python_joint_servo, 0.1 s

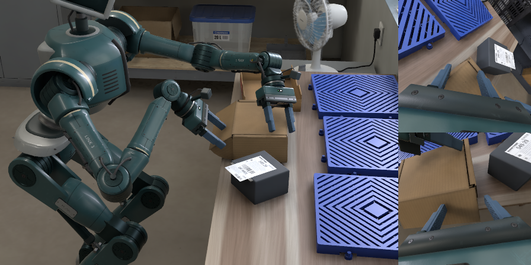R joints 49 35 -47 130 -148 95 54, 479 -112 72, 71 18 -68, 19 -98 -7, 88. L joints 77 4 -56 52 -100 64 -7, 651 -78 96, 30 -68 -67, -74 -60 28, 61. Torso joints 196. Base. Camera 780 -1599 948, -21 84 -50, 97 23 -2
right.servo_j([0.856, 0.618, -0.815, 2.271, -2.579, 1.649, 0.951])
right.gripper.move(0.088)
left.servo_j([1.340, 0.071, -0.973, 0.911, -1.742, 1.114, -0.116])
left.gripper.move(0.061)
torso.move(0.196)
base.move(0.000, 0.000, 0.000)

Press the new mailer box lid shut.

right.servo_j([0.856, 0.620, -0.859, 2.230, -2.596, 1.615, 0.886])
left.servo_j([1.337, 0.068, -0.975, 0.904, -1.740, 1.117, -0.114])
left.gripper.move(0.060)
